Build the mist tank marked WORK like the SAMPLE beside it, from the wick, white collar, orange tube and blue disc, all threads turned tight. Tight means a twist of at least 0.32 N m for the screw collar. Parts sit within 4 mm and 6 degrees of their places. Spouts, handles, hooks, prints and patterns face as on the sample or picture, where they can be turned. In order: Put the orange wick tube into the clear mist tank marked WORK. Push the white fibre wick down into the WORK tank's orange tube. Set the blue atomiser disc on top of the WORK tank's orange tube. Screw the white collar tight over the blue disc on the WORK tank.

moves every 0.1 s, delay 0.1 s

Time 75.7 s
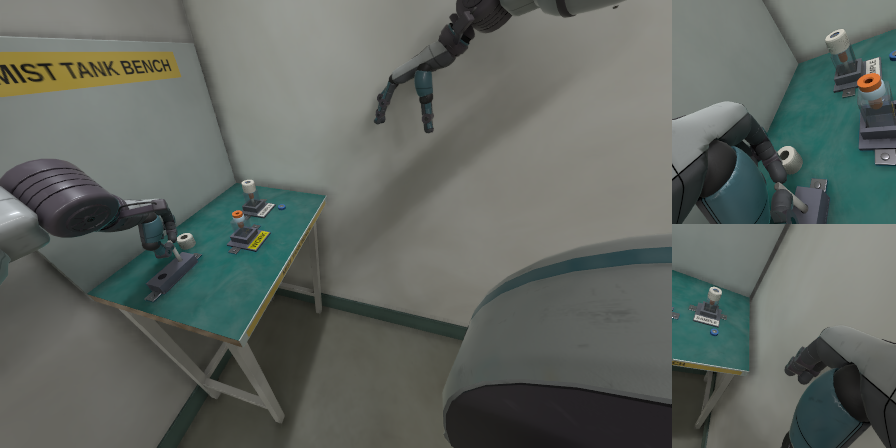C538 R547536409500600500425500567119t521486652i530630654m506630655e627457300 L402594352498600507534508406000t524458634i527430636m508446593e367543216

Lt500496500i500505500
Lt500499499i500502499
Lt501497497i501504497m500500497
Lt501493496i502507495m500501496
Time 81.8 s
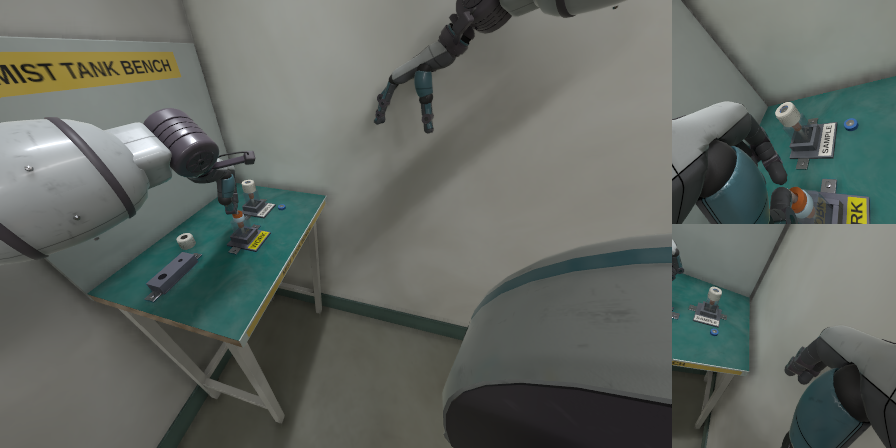C538 R547536409500600500425500567119t521486652i530630654m506630655e627457300 L433584380498600508531508405000t524455633i527431636m509446593e385536249

Lt500497500i501504500
L500501500t500496500
L500505500t500496500
L500510500t500496500i500501500
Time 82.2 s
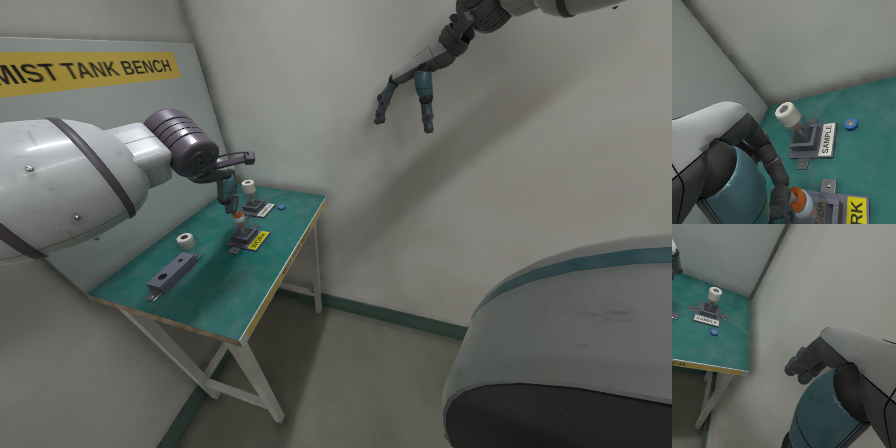C538 R547536409500600500425499567119t521486652i530630654m506630655e626457301 L434585380498600508531508405000t524452633i528434636m509446593e385536249

L500512500t500497498i500505498m500500499
L500513500t500499499i500503499m500501496e500503500
L499513500t501493496i501508496
L499511500t503487493i503513492m500500496
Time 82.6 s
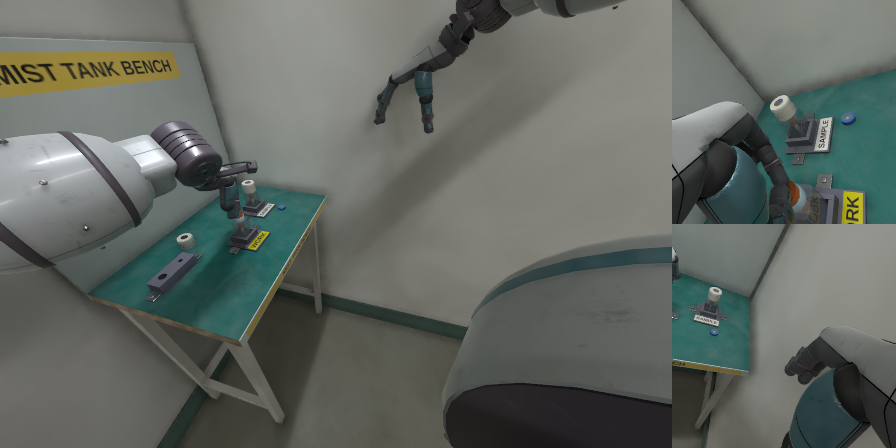C538 R546536409500600501425499567119t521486652i530630654m506630655e626457301 L433589380498600508531508405000t524451633i528436635m509446590e385538249

L500510500t503484491i503515491m500500496
Lm500500496
Lm500500496
Lm500500496
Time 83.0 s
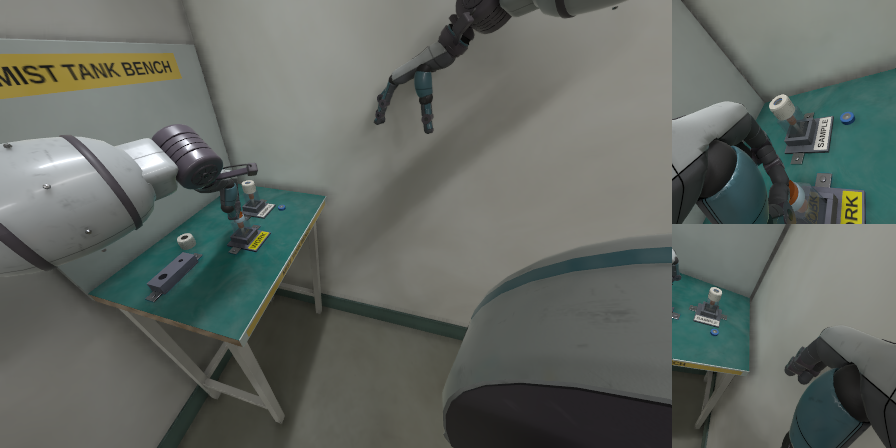C538 R546536409500600501425499567119t521486652i530630654m506630655e626458301 L433590380498600508531508405000t524450632i528436634m509446585e385539250

L499508500t503485492i503514492
L499500500t502493496i501505496m500500501
L500490502t500508500i498489500m500500503
L504477510500501500500t500517500i497480501m500500509
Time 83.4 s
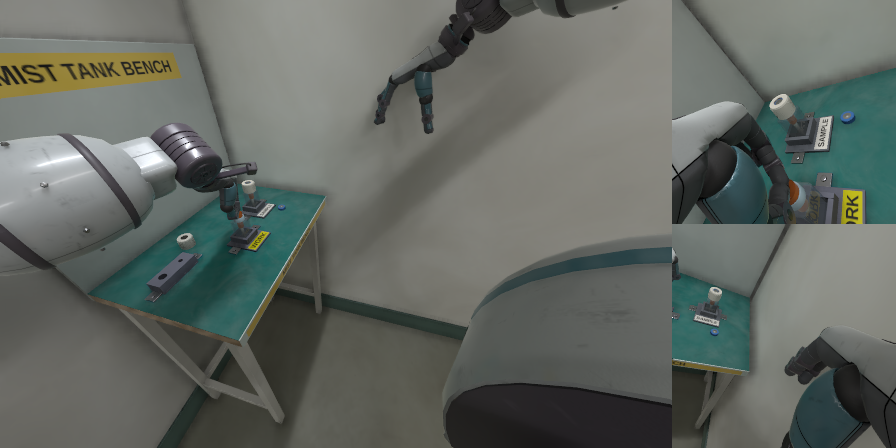C538 R547536409500600500425500567119t521486652i530630654m506630655e627457301 L433588380498600508531508405000t524451631i528435633m509446584e385538249

L510470518500503500500t500520503i497480502e513481516
L515474529499505500500t500515503i498485501m500500506
L520482539499507500500t500507501i499493501m500499503
L522493545500508500500
